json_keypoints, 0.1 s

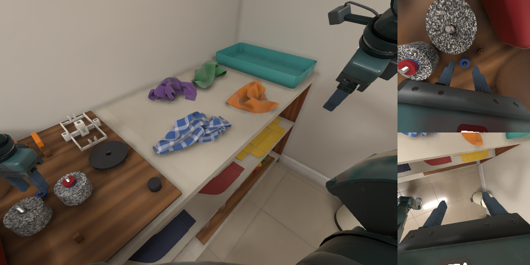R 293 -486 1124, 30 -32 -90, 28 -87 40, 84. L 541 216 904, 0 -1 -100, 49 87 -1, 42. Base. Camera 104 -38 1329, 67 -34 -66, -46 -89 0
{"right": {"points": [257.2, -447.8, 1232.5, 278.4, -440.5, 1103.7, 307.3, -531.3, 1145.3]}, "left": {"points": [541.1, 217.0, 1023.8, 556.2, 243.1, 903.5, 525.5, 188.6, 904.1]}, "base": [0.0, 0.0, 0.000]}

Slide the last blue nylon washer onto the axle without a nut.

{"right": {"points": [257.0, -447.8, 1232.6, 278.2, -440.5, 1103.8, 307.2, -531.3, 1145.4]}, "left": {"points": [543.2, 217.1, 1015.8, 558.2, 244.2, 895.7, 527.2, 189.9, 895.9]}}
